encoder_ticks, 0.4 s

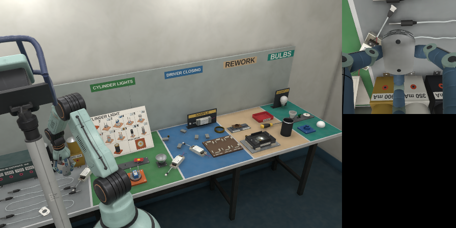R joints -28 28 103 -5 42 -27, 422 236 128, 0 1 -100, 52 85 1, 42, tips 0 -31 146, 26 14 146, -23 13 145. Torso joints 278. Base. Camera -834 -16 1082, 83 -26 -49, -33 -94 -5
1726,2363,3224,1991,2524,1746,42,0,-31,146,26,14,146,-23,13,145,278,0,0,2048

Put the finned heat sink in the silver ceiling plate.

1837,2262,3362,2007,2486,1878,28,0,-20,142,14,3,140,-14,7,142,278,0,0,2048
